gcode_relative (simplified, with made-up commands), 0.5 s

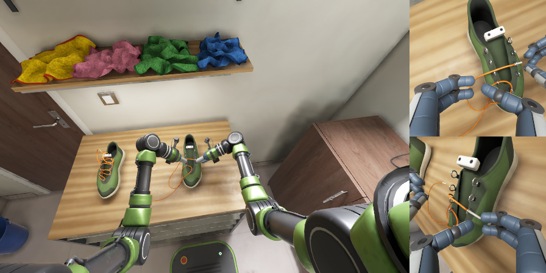R 549 -50 971, 17 56 -81, 46 -77 -43, 11, tips 0 -14 129, 12 13 131, -12 14 131. L 557 61 1006, 32 -14 -94, -51 -86 -4, 10, tips 0 14 130, 12 -13 131, -12 -13 130. Base. Camera 108 -13 1785, 59 -9 -80, -15 -99 0

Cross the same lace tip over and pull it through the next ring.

T1 G91 G1 X1.0 Y5.3 Z-8.3 A-1.4 B0.0 C0.2 S11.1
T2 G91 G1 X-22.3 Y40.8 Z-29.9 A-31.7 B-11.6 C7.0 S10.0
